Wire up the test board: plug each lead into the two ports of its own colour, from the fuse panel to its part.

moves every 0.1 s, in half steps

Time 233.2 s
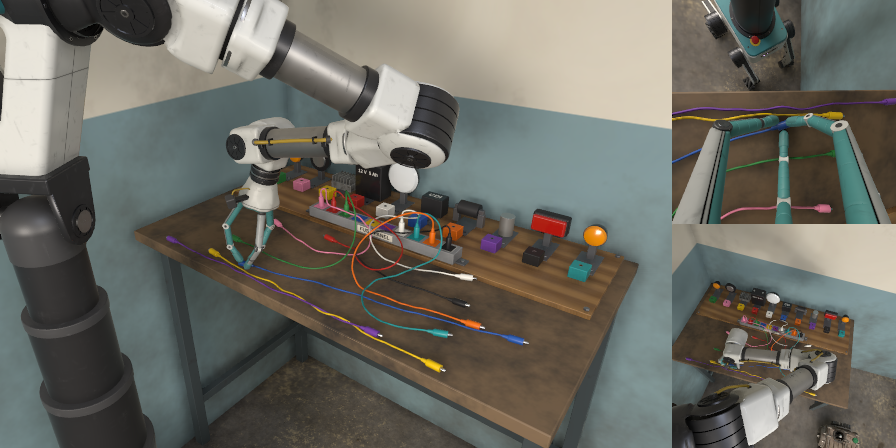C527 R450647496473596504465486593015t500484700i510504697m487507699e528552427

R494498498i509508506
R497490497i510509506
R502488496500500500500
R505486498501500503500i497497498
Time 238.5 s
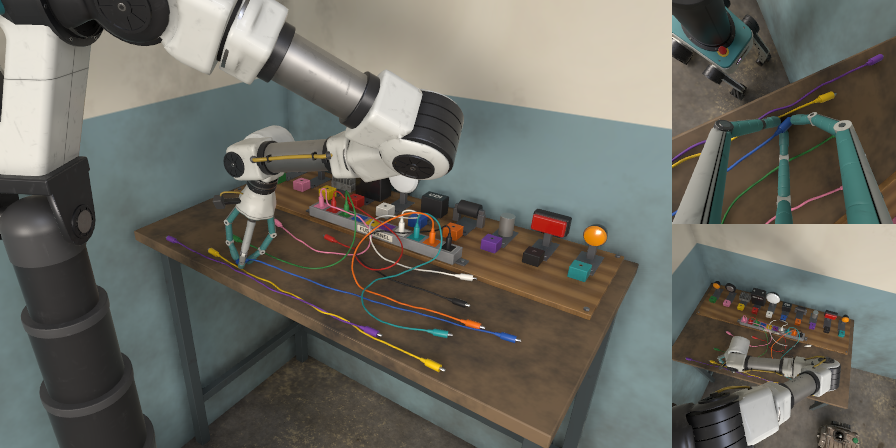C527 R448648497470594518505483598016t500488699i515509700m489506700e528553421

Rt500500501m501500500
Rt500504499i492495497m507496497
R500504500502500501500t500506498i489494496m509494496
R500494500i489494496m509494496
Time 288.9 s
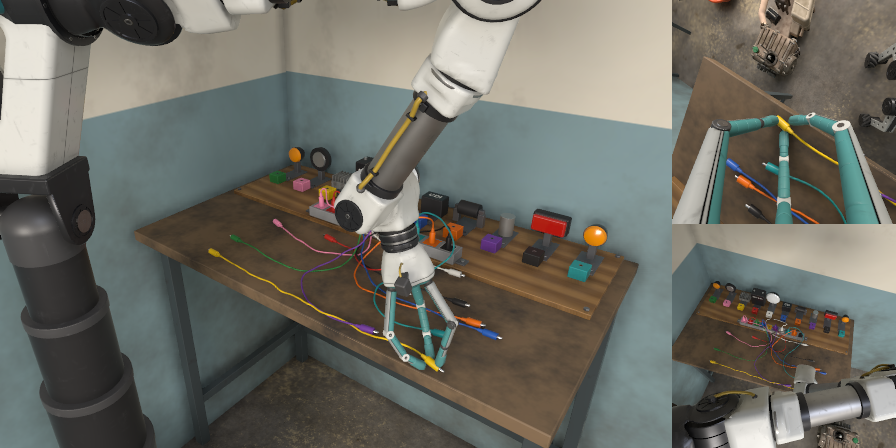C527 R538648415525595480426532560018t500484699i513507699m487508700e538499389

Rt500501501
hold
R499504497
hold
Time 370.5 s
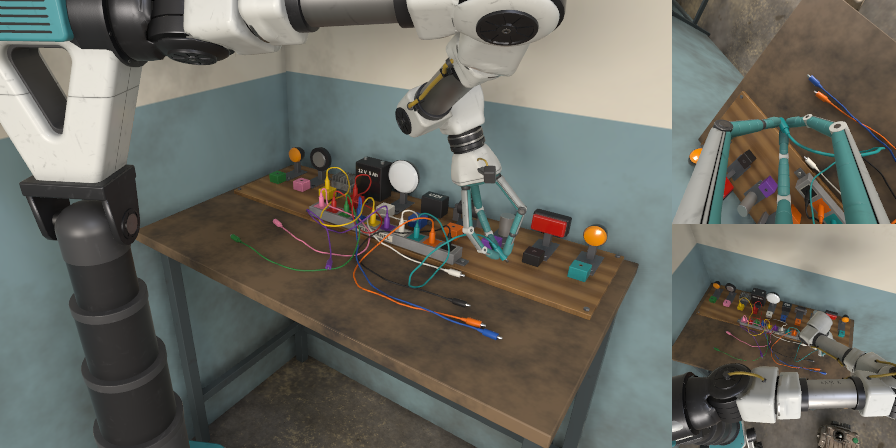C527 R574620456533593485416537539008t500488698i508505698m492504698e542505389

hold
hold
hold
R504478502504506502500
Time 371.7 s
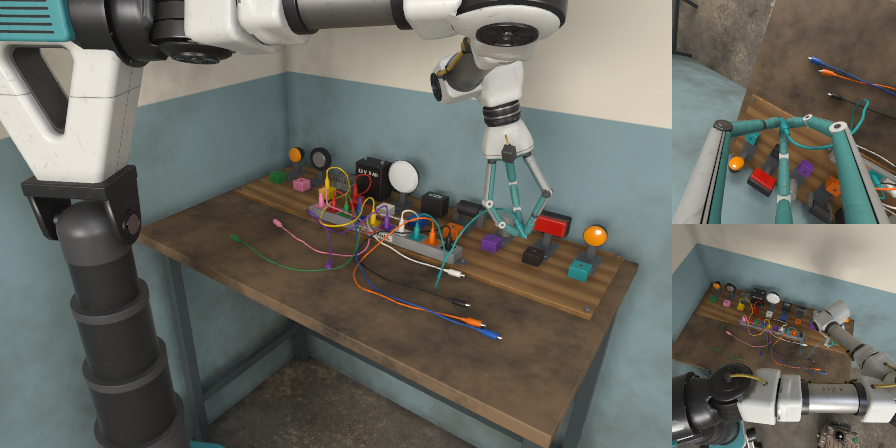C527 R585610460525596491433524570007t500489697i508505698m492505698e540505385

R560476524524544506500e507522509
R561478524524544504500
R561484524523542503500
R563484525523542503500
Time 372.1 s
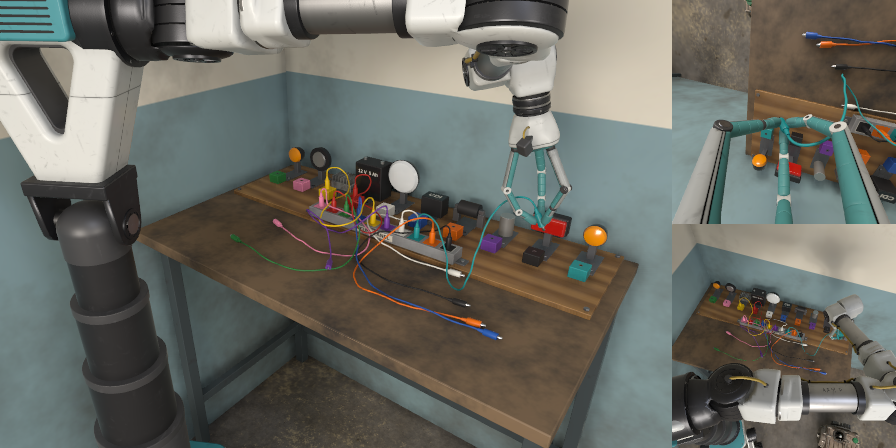C527 R593607464521598497448514585007t500489697i508505698m492505698e541507386

R561488524522544505500
R560490524522544505500
R558494523522544505500
R557496520523544503500
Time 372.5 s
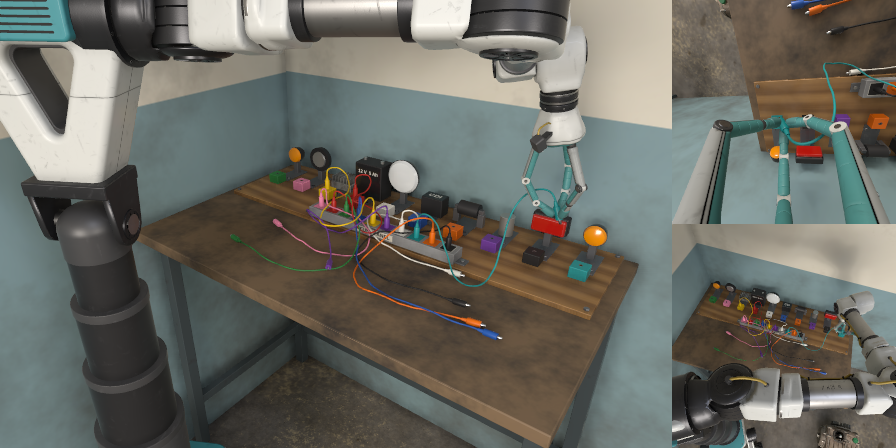C527 R603606468518598504470502595007t500489697i508505698m492504698e543509389

R554500521524544504500
R550502520524544504500
R549506519523544503500
R543508516523544503500
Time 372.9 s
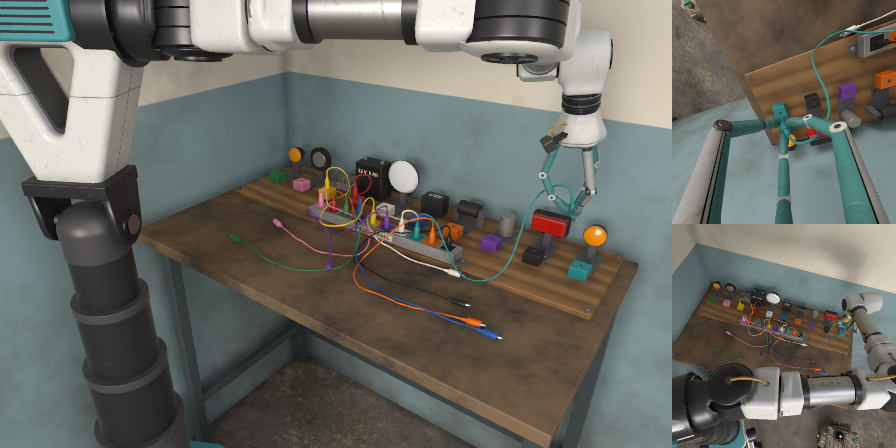C527 R613607473518598513496487599007t500489697i508505698m492504698e544511393

R539510515522542505500
R534512512524542506500e508518517
R531514509524542504500
R527518509524544504500t500522491i472484485m529483484
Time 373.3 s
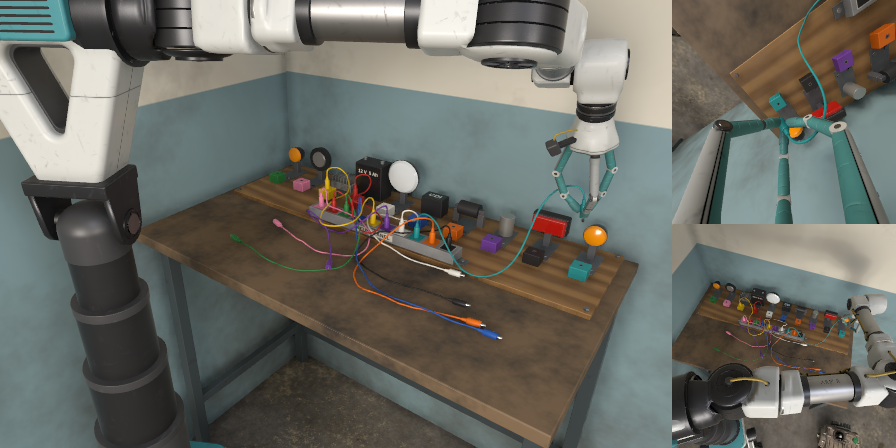C527 R620609476519596521520476595007t500489697i508505698m492504698e545512394

R521520507523544503500
R517520505522544505500
R514522504522542505500
R511528505520538504500
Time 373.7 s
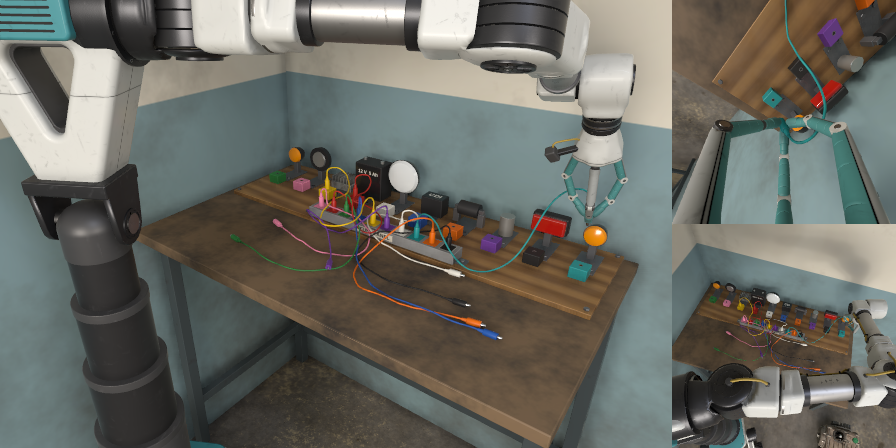C527 R623612477522594527542466584007t500489697i507505698m492505698e545513395

R507536503518532503500
R506542502512522503500
R502544501
R500532500
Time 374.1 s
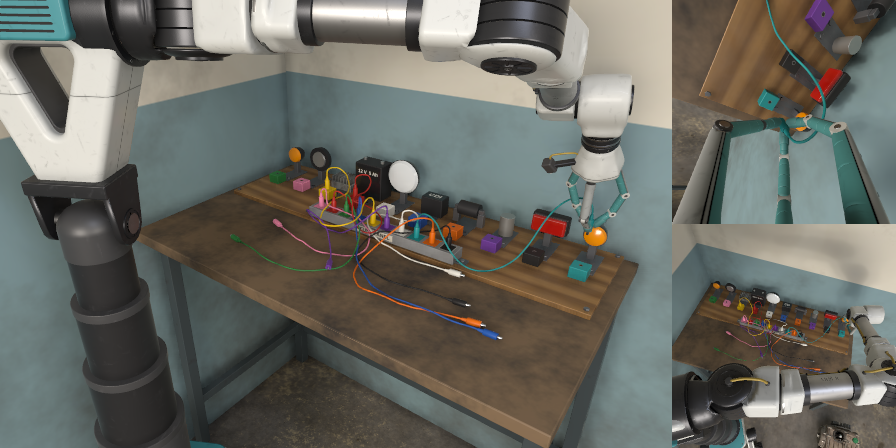C527 R625619478524592531554461574007t500489697i507505698m492505698e545514396

R496518498
hold
hold
hold
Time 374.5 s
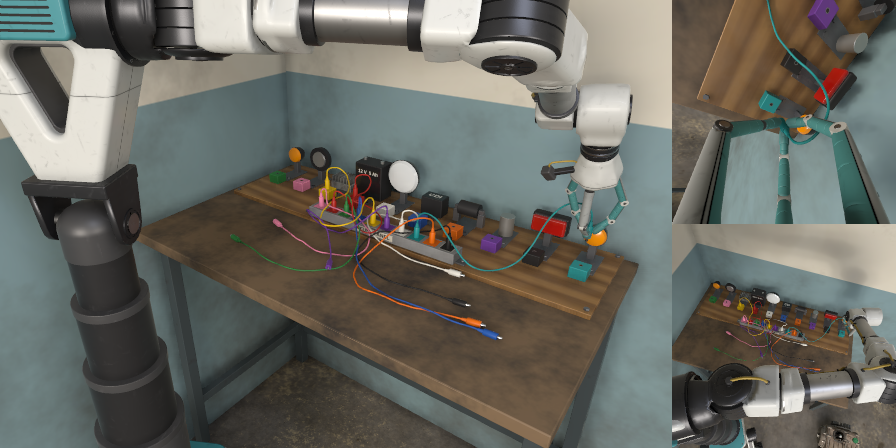C527 R625621478524592531555460574007t500489697i507505698m492505698e546514397

hold
R492516499498500499500i473484486m528483485
R487536499t500521492i474484487m528484486
R487552499496500500500
R489554500
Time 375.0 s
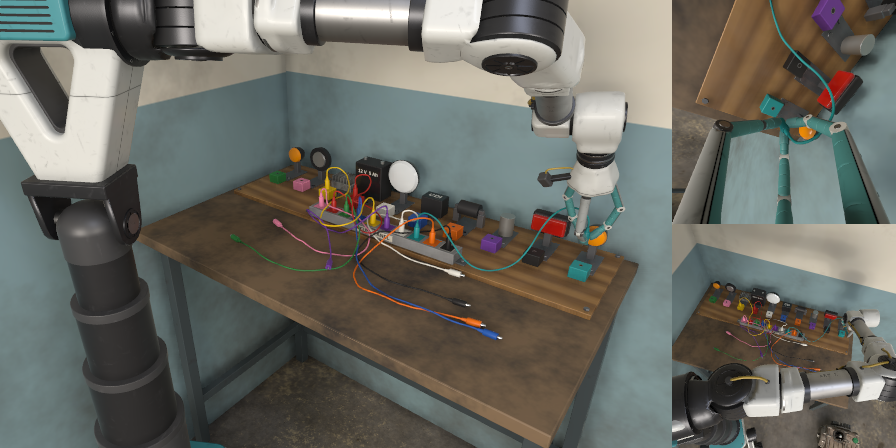C527 R624626478525592530555461574007t500489697i508505698m492505698e547514399

R492548499t500520492i475485487m526484486
R494538499
R500526500
R502518501
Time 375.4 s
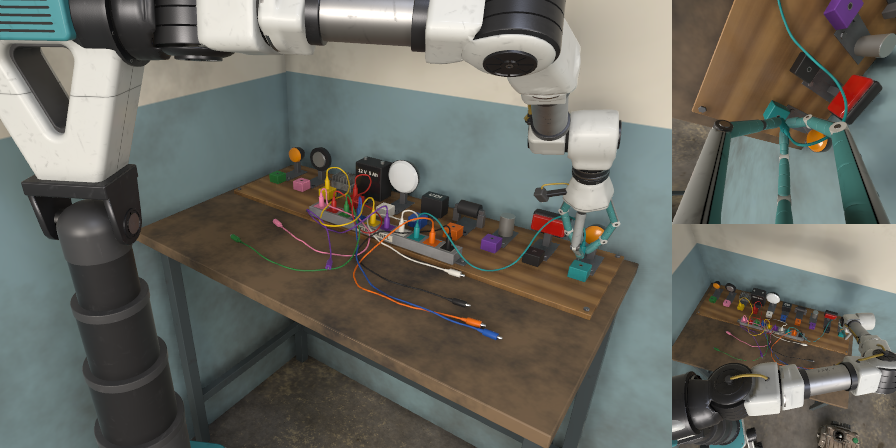C527 R624633478524592529555462575007t500489697i508505698m492505698e548515404

R504512502
R502510501
R497506501
R493506501
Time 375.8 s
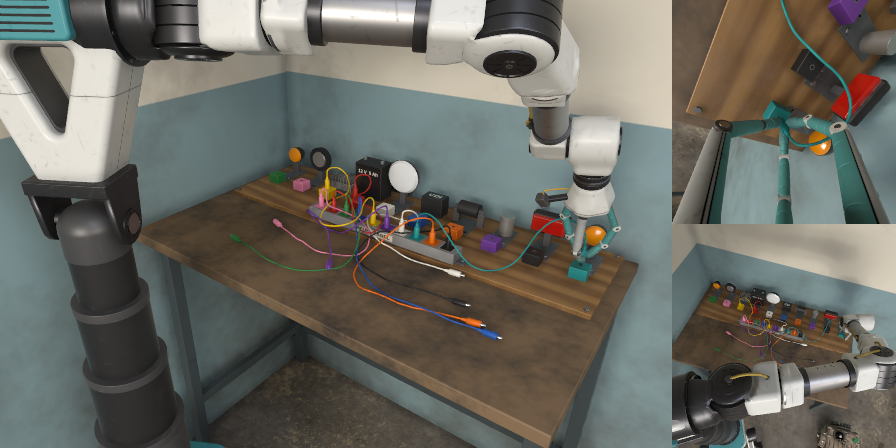C527 R625636478524592529555462575007t500489697i508505698m492505698e548516406

R493504497
R494504493
R498504495
R498506499
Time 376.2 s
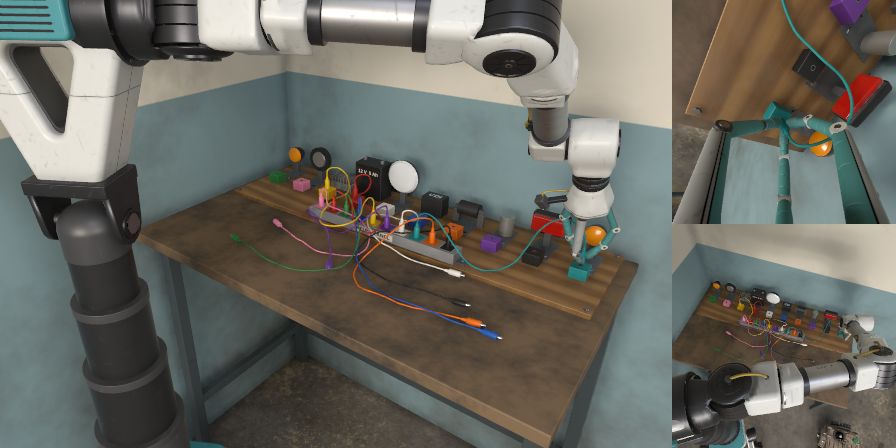C527 R625636478525592530555462575007t500489697i508505698m492505698e548516407

R495506502
R490506502
R490506498
R492506494t500519493i475485488m526483487
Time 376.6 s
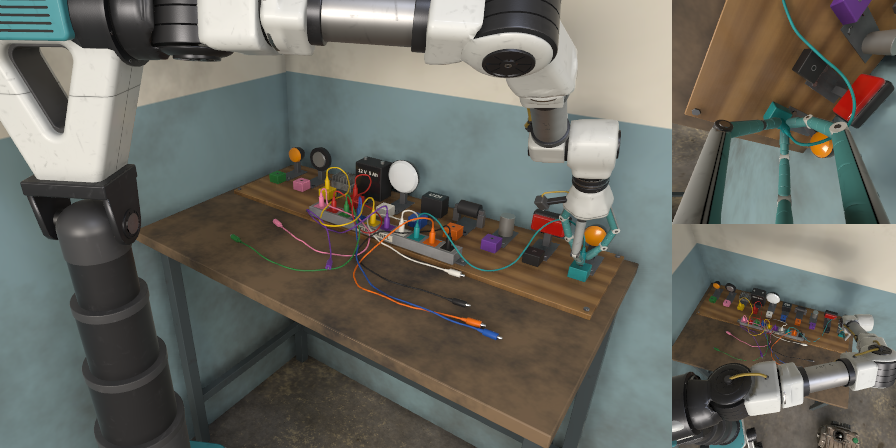C527 R625637478525592529555462575007t500489697i508505698m492506698e549516407

R495506496
R496506498
R496508500
hold
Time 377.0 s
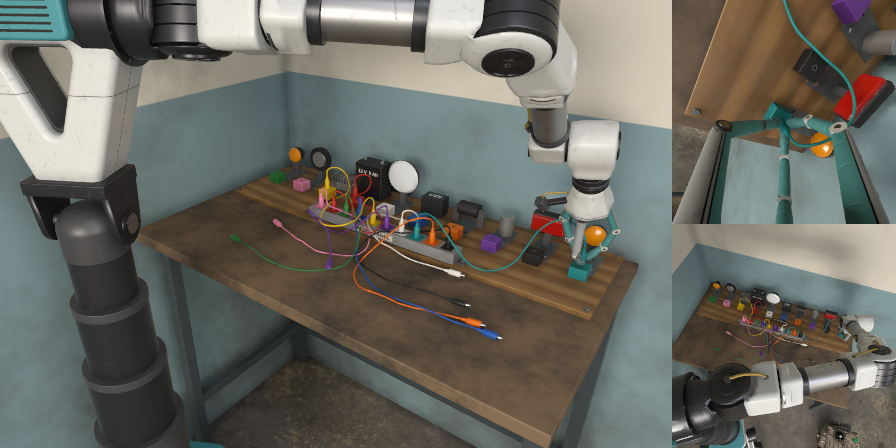C527 R625637478525592530555462574007t500490697i508506698m492506698e549516407

hold
hold
R494502499t500509497i487492495m513491495
R493496501t500499500i500500501m500500501
R493494501i501500500m499500500
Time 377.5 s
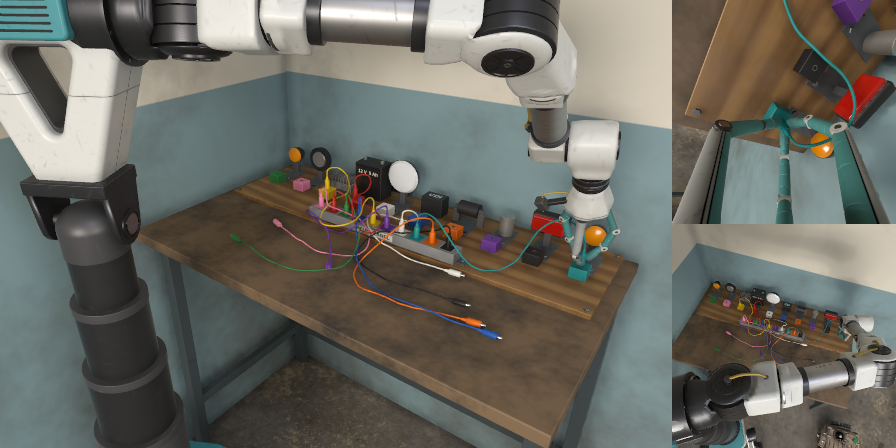C527 R625637478524592529555462575010t500488697i508507699m491507699e549516408

R496494500497500503500i500499500m501499500
R499488502487500510500i500499499m501499499
R501480503477500518500
R501474507470500524500i499499499
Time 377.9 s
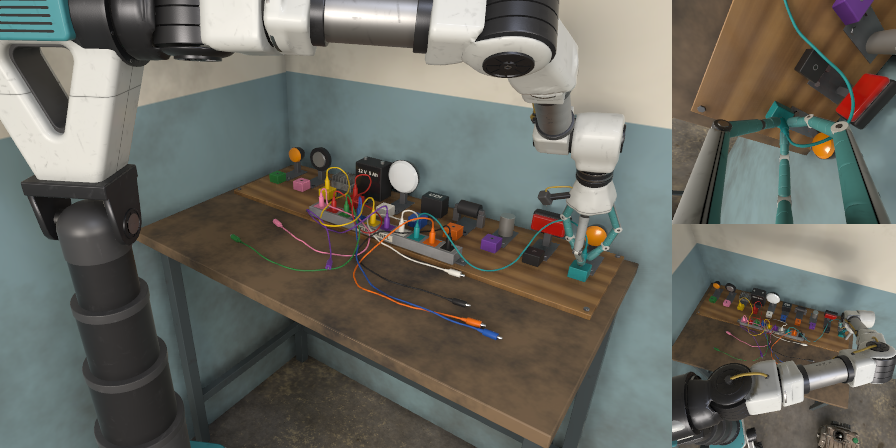C527 R626636478519596522557471577011t500487698i510506698m491507699e549517410

R502468510466500529500
R501466509463500530500i498499499
R500464511465500531500t500502499
R494470508475500522500m502499499
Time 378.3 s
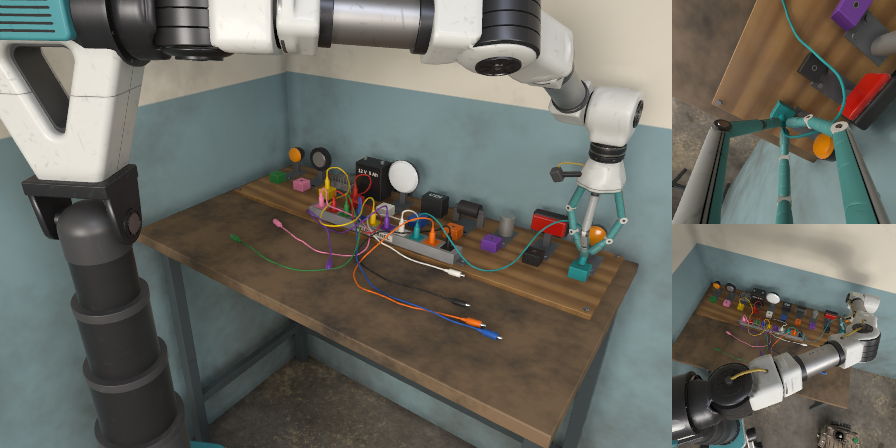C527 R626632478504600504559495580008t500489697i508506697m491506698e551520427

R491480505486500513500t500500501i501501501m499501500
Rt500498502i503502502m497501501
Rm496501501
Rt500498501i503501501m497501501
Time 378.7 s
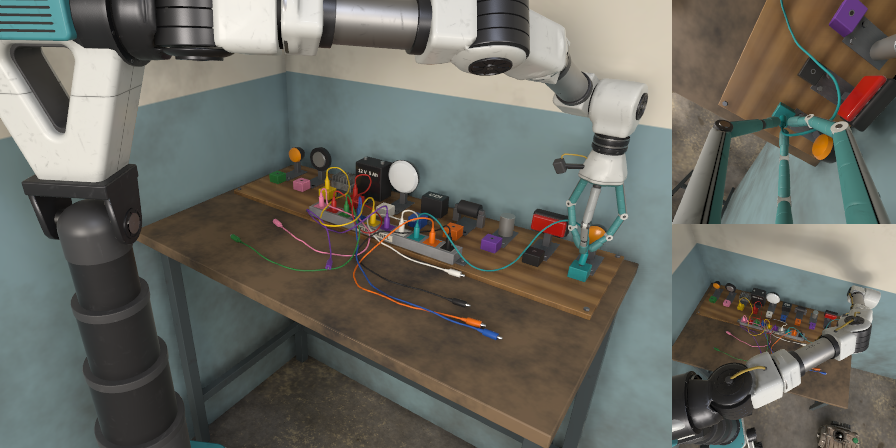C527 R626631478500600500559500580012t500487699i510507699m489507699e550521436

hold
Rt500498500i502500500m499501500
Rt500498500m499500500
R492494494i501500500m499500500
R491492492
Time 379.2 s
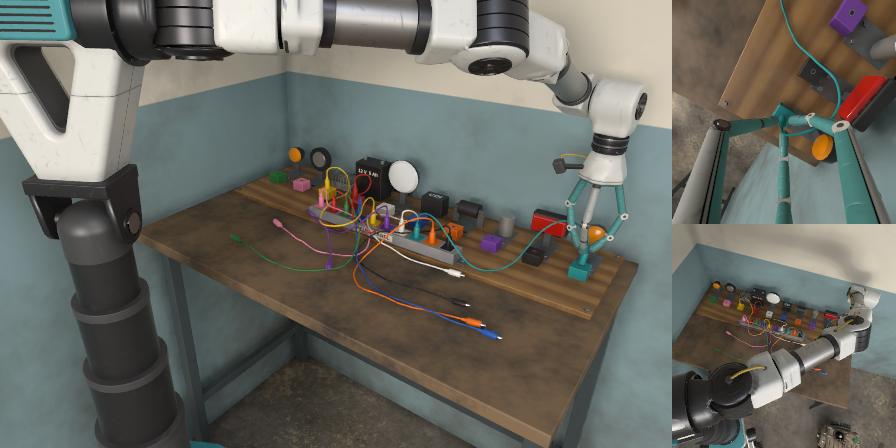C527 R626631478500600500559500581017t500485699i513507699m487507699e550521436

hold
R492492492
hold
hold
hold
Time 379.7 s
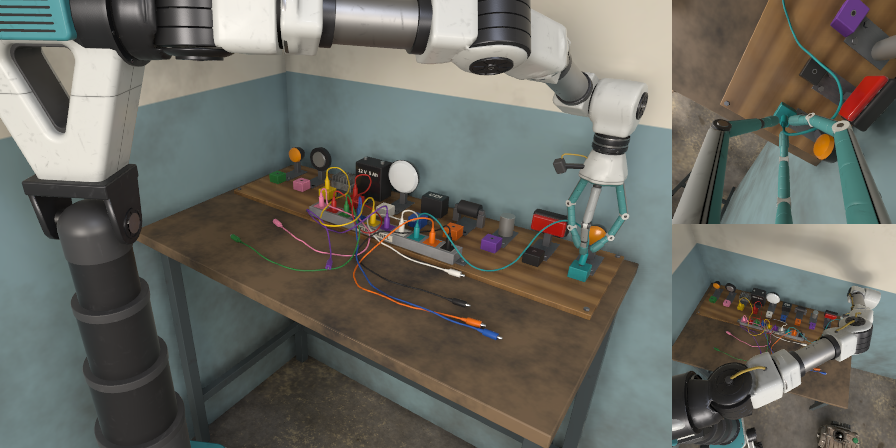C527 R626630478500600500559500581017t500485699i513507699m487507699e550521435

hold
R495496496
R497496497t500501500i498499500m502499500
R497494497t500504500i496498500m504498500
hold
